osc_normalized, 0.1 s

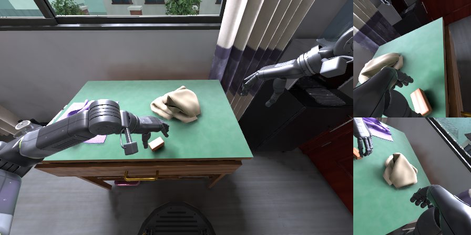R 498 -285 358, 0 1 -100, 70 71 0, 69, tips 15 5 125, 21 89 126, 4 89 125, -12 90 122, -27 91 108. L 409 83 212, 0 0 -100, -58 81 0, 79, tips 15 -3 126, 21 -96 127, 4 -97 125, -13 -100 121, -28 -98 105. Base. Head 0 39. Camera 169 -1 632, 65 0 -76, 0 -100 0

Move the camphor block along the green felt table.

[0.000, 0.000, 0.000, 0.000, 0.000, 0.000, -0.45, 0.000, 0.000, 0.000, 0.000, 0.000, 0.000, 0.000, 0.000, 0.000, 0.000, 0.000, 0.000, 0.000, 0.000, 0.000, 0.000, 0.000, 0.000, 0.000, 0.000, 0.000, -0.41, 0.001, -0.060, 0.003, -0.001, 0.028, 0.006, 0.000, 0.018, -0.001, 0.000, 0.000, 0.000, 0.000, 0.000, 0.000, 0.000, 0.000, 0.000, 0.000, 0.000]
